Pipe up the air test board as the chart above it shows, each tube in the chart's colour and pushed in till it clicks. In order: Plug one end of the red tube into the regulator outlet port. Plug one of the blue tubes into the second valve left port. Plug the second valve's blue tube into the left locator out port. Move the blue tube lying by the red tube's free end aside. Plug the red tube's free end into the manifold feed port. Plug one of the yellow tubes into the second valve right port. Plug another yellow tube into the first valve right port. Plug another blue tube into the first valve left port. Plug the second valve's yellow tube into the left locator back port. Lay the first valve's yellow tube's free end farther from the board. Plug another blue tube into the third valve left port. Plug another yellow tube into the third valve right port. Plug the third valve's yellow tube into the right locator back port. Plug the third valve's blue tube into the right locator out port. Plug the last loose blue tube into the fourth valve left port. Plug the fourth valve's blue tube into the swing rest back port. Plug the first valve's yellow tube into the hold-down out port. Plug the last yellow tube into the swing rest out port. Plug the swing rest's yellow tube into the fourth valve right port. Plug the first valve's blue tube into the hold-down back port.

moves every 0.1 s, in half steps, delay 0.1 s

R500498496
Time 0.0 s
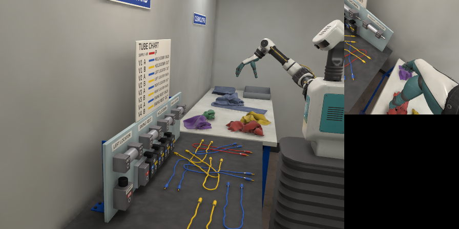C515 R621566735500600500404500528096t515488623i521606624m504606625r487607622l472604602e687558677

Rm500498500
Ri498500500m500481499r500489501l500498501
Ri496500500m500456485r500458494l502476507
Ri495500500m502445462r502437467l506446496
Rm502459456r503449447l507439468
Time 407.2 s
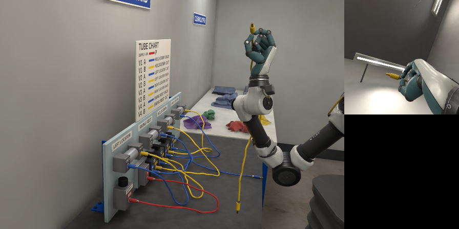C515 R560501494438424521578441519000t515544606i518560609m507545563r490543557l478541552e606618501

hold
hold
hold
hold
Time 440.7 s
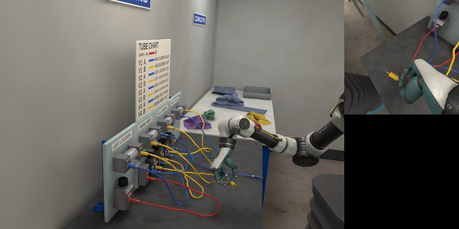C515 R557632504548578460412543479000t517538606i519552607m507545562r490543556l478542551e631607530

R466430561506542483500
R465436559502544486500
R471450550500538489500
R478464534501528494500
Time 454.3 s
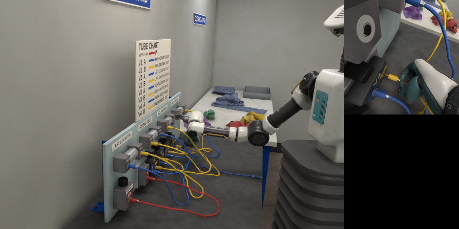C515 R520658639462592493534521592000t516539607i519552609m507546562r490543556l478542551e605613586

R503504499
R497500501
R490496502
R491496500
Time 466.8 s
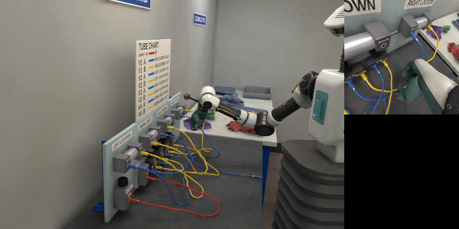C515 R534629630494594467470530590010t518529606i518565607m506543574r490540566l479539560e619606608

R536488470491434485500
R541490468491434485500
R544492467493436486500
R545494468493436486500
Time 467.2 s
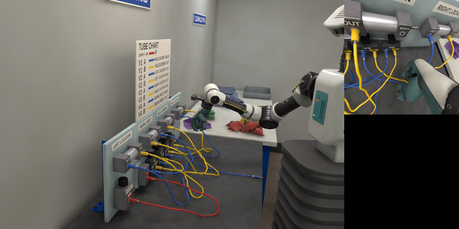C515 R543628624519592466437538567010t518529606i518565607m506543574r490540566l479539560e627599616

R547496469491436487500
R548498467489436486500
R550500468486438487500
R550504468486438487500
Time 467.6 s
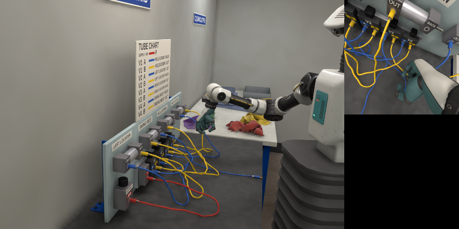C515 R553628619539587471420548536010t518529606i518565607m506543574r490540566l479539560e633592623

R552508467483436490500
R553512465482436492500
R554514463479438493500
R553516460478440495500
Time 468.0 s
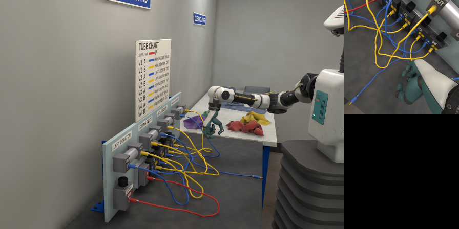C515 R565631612556581484417555488010t518529606i518565607m506543574r490540566l479539560e638584627

R552520458477440498500
R556522455474438499500
R557526451473440501500
R558530449470440504500
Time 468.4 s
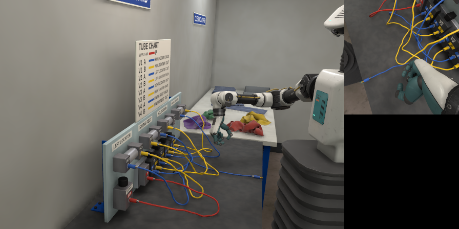C515 R575635605561579494429551451010t518529606i518565607m506543574r490540566l479539560e642581629

R556534449468442507500
R556534449467444509500
R559534448466444511500
R559536448466446513500
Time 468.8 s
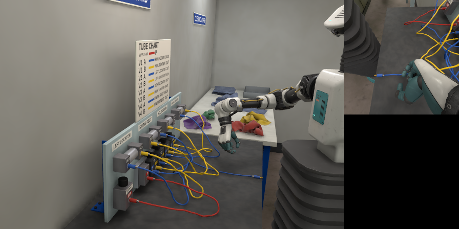C515 R588644594557582500457529414010t518529606i518565607m506543574r490540566l479539560e646582629

R560542446464448517500
R555546450465452519500
R547550460469462519500
R535550472477474516500
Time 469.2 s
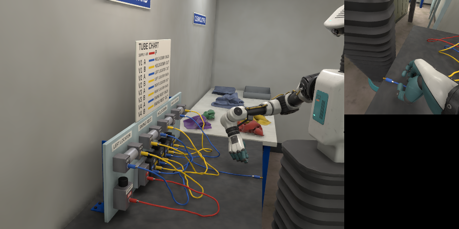C515 R597652585547588497481507402010t518529606i518565607m506543574r490540566l479539560e651589626

R520536485487488509500
R508522493
R502508496
R499502497
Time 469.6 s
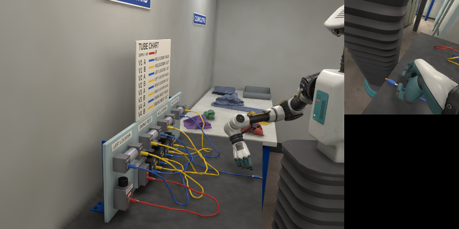C515 R600658583544590494486500401010t518529606i518565607m506543574r490540566l478539560e654593623

hold
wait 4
R496498498
hold
hold
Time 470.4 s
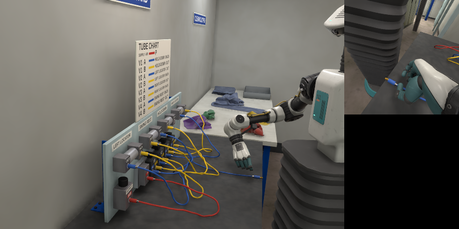C515 R600658584544590494486500401010t518529606i518565607m506543574r490540566l479539560e654594622

hold
R504514495
R509532495
R509546495
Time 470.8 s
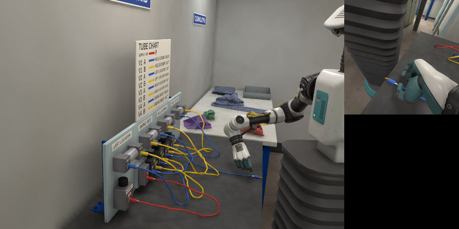C515 R601663583544590494486500401010t518529606i518565607m506543574r490540566l478539560e655597620

R506548496
R504538495
R502524496
R499510497
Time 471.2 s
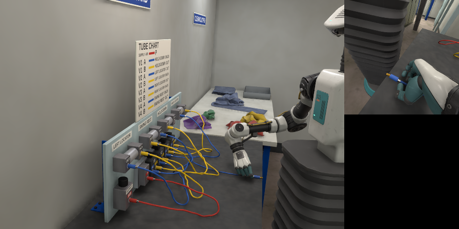C515 R602670583544590494486500401010t518529606i518565607m506543574r490540566l478539560e657605614

hold
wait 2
R499496502
R501494503t500504500i500495500
R501494503
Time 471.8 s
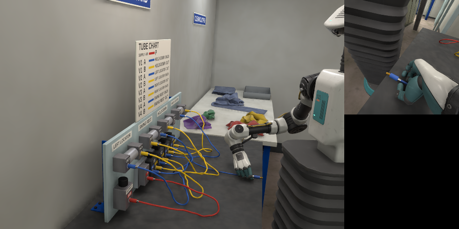C515 R602670583544590494486500401009t518530607i518564608m506543574r490540566l479539560e657605614

R500496500499500502500t500504500i500495500
Ri501495500
Rt500502500i501495500
Rt500502500i501495500
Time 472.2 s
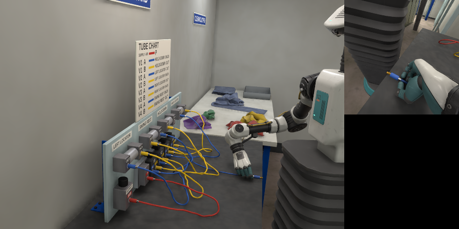C515 R602670584543590494486500401002t518534607i519558608m506543574r490540566l479539560e657604614

Rt500503500i500495500
Rt500503500i500495500
Rt500503500i500495500
Rt500503500i500501500
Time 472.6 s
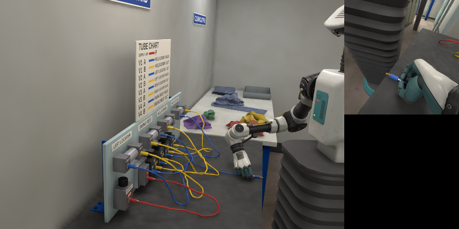C515 R602670584543590494486500401000t517536607i519554608m506543574r490540566l479539560e657604614

Rt501504497i501495497
Ri501494497m500500498r500500498l500500499
Rl500500498
R499490497t500505497i501494497m500500498r500500498
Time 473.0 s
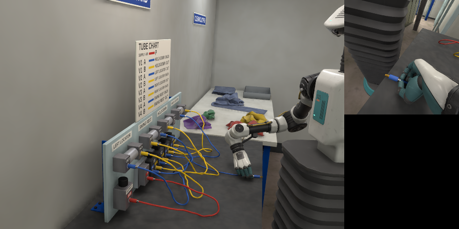C515 R602670584543590494486500401000t518536607i519553608m506543573r490540565l478539559e657604614

R499480497m500500498r500500498l501500498
R500464500t500507496i501494496
R501454498t501508496i502493496m500500498
R499460497r500501499l500500499
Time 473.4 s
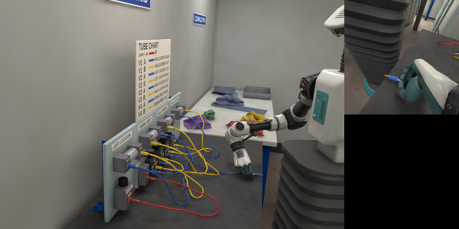C515 R602665584543590494486500401000t517536607i519552608m506543571r490540563l479539557e656598620

R499474497t501509496i502492495
R499488497t501510495i500491494m500500499r500501499
Rr500500499l500501499
Rt503511494i498490493
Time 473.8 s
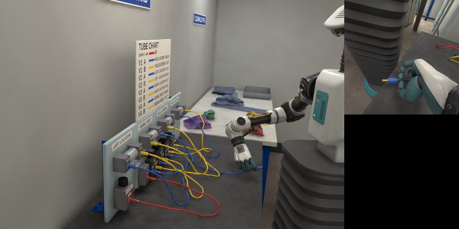C515 R602661584543590494486500401000t516536607i519552608m506543569r490541562l479540556e656594622

hold
Rt503512494i502489493m500500499r500500499
Rt504513493i503488492
R499506497l500500499
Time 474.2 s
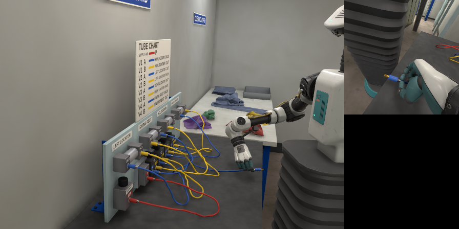C515 R602661584543590494486500401000t515536607i519552608m506543568r490541561l478540555e656594622

R498520499t504514492i503487491
R498532499
R496536498t504516491i503486490m500501499r500501499
R497530497
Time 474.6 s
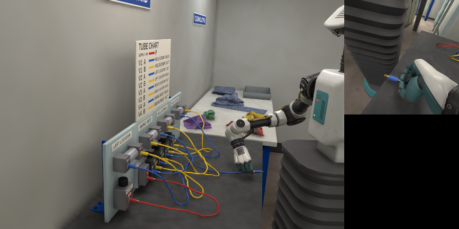C515 R602666584543590493486499401000t515536607i519552608m506543568r490541561l478540555e656601617

R497520497t504517490i503485489
R498510499t504515491i503487490
Rt503506495i501497495m500500502r500500502l501500502
Rt502497499i499508499m500501503r500498504l500500503
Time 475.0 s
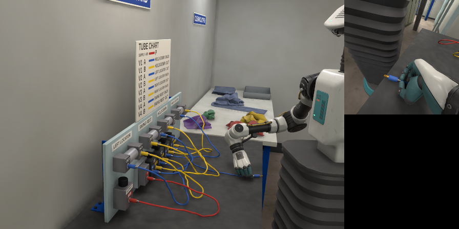C515 R601670584543590494486499401000t515537607i519552608m506544568r490542560l478540555e656605614

Rt502492501i498512499m500499506
Rt502491503i498512501r500498503
R499498497t501494501i499507501m500499504r500500502l500500501
Rt500499499i500502500l500500501
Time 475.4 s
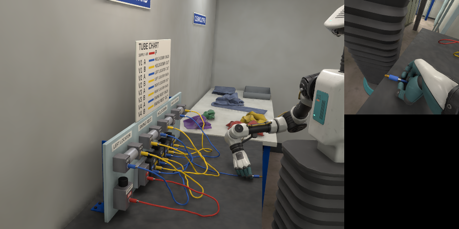C515 R601670584543590494486500401011t518529608i517565608m506543574r490539565l478540558e656605614

Rr500501501l501499502
Ri500499500
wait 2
R501498498
R502500496t500505500i501495500
hold
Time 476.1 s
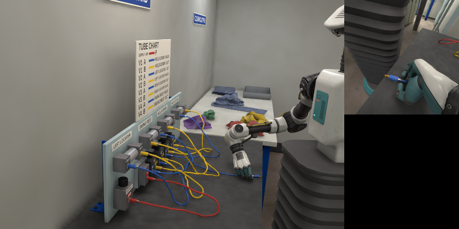C515 R602670584543590494486500401009t517530606i518564608m507543574r491540566l479539559e657605614

Ri500495500
Ri500495500
Rt500501500i500495500
Rt500501500i501495500
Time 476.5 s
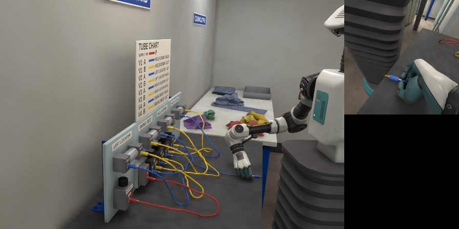C515 R602670584543590494486500401001t517534606i518557608m507543574r491540566l479539559e657605614

Rt500503500i501495500
Rt500503500i501495499
Rt500500499i500499499
Rt501510494i502490493m500500498r500500499l500500499
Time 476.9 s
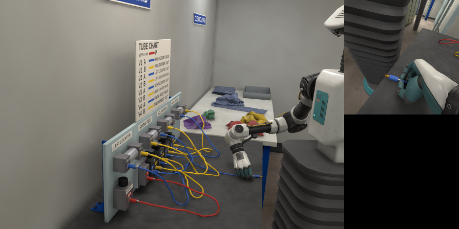C515 R602670584543590494486500401000t518535607i519554609m507543574r491540566l479539559e657605614

Rt503519488i504482486m500500497r500500497l500500497
Rt503520488i505481487m500500497
R499496497t502515492i503486491m500500497r500500497l501500497
R499490497t501511494i502489493m500500497r499500497l501501498
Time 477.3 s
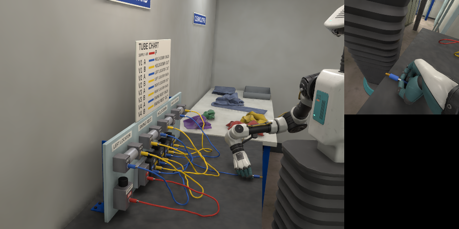C515 R602670584543590494486500401000t518537606i519552608m507544571r491540562l479539556e657605614

R499480497t501512494m500500497l501501498
R498464499m500500497r500500497l500500498
R499454497m500500497l500500498
R499460497i502488493m500500497r500501497l500500498
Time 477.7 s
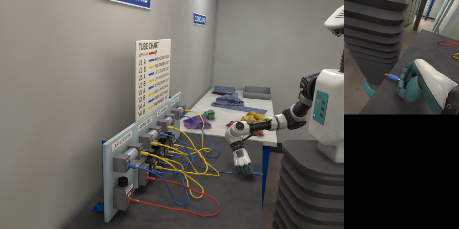C515 R601663584543590494487500401000t518536606i520553608m507544567r490540559l479540553e656599619

R501476498m500500497l500501498
R501488498m500500497
R499494497i503488492m500501498r500501498l500501499
Rl500501499
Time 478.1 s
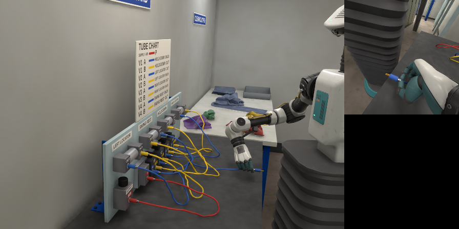C515 R602661583543590494486500401000t518536606i519552608m507544563r490541557l478541552e656595622

Rm500501499r500501499
Rr499502499
R488490492501504498500
R470474484503512499500
R448456474504524500500
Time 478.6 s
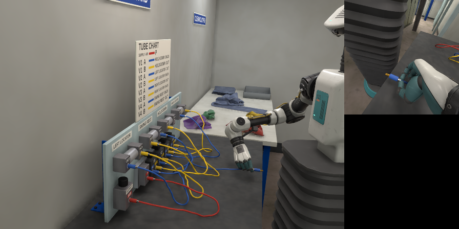C515 R599660582543590493483500401000t518536606i519552608m507545563r490543556l478542551e655596621

R429440468504534500500
R417432465504542500500
R412428467504546500500
R412428471504548500500t502514492i503487491
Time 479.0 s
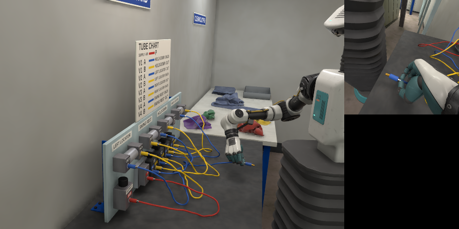C515 R584647576541590485458504410000t518536606i519552608m507545563r490543556l478542551e649593623

R411430477502550501500t502517490i504485489
R413436485502552501500t502519488i504483487
R416440491502554501500t503521486i505481485
R420444497502554501500t503523484i505479483
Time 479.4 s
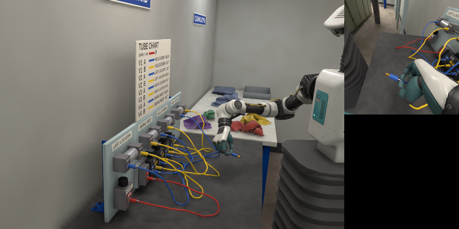C515 R564633573532591472426505433000t518537606i519552608m507545563r490543556l478542551e644593624

R423448505501554503500t504525482i506477481
R427454511499552502500
R431458517499552502500
R436464524501554503500
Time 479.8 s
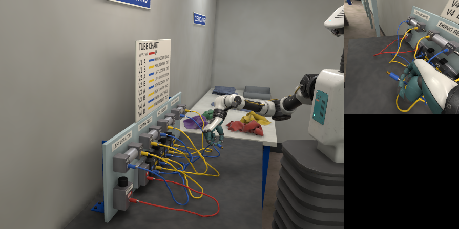C515 R550624575519591462407504464000t517537606i519552608m507545563r490543556l478542551e640594622

R444468527501554503500t503523484i505479483
R448472531500554500500t504525482i506477481
R453474536500552500500
R455478541502552501500i506477480
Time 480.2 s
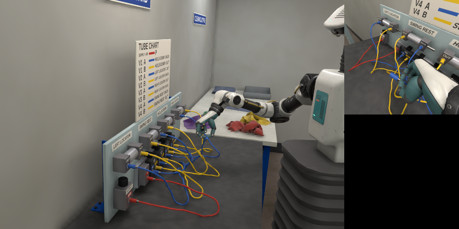C515 R540620581506591458400504495000t517538606i519552608m507545563r490543556l478542551e638597620

R460482544502552501500
R466484546501554503500
R471486549501552503500
R475490550501554503500
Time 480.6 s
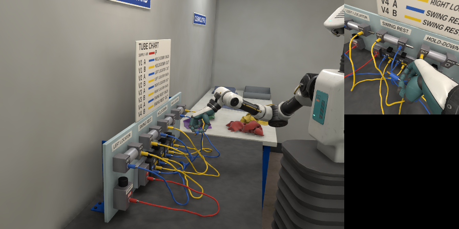C515 R531617592488591460407503535000t517538606i519552608m507545563r490543556l478542551e636601617

R477492551501554503500
R481492553501554503500
R485494552501552503500
R489496554501552503500
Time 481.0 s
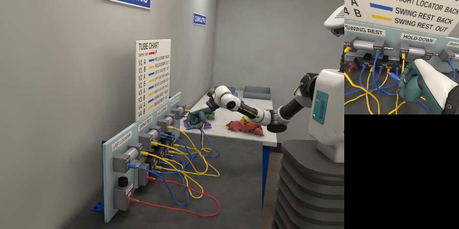C515 R527616604472590467426502567000t517538606i519552608m507545563r490543556l478542551e633607612

R493498554501552503500
R497500556501552503500
R501502555499554502500
R504502554500554500500
